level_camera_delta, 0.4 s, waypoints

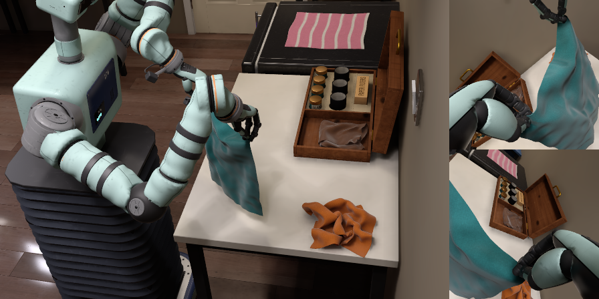R -30 787 1020, -1 100 0, 73 0 69, 0, tips 10 46 99, 16 39 102, 4 48 105. L -145 789 1187, 0 100 0, -100 0 -1, 0, tips 11 -45 99, 17 -47 105, 2 -45 104. Base. Camera 1087, -6 62 78, 100 10 0

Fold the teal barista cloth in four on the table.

R499500500t506514492i501490495m500491495 L500500500500502500500t504486492i499518491m502508496 B500500500
